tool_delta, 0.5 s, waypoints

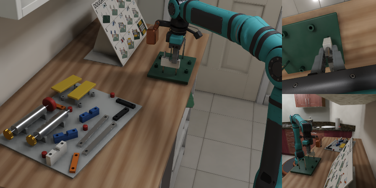R 184 714 1361, 0 100 0, -28 0 -96, 16. Camera 807, 3 55 84, 100 -6 0

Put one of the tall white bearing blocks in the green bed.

R500500536500499500510
